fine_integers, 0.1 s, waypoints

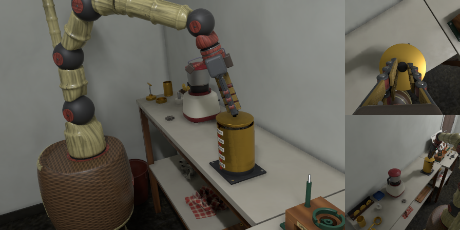R 567 -361 227, 29 -9 -95, -30 -95 0, 21. Base. Camera 262 -1224 574, 12 92 -36, 98 -17 -10
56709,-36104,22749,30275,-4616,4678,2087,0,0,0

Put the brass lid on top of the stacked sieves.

56679,-36193,22300,30336,-4653,4734,948,3,67,-8
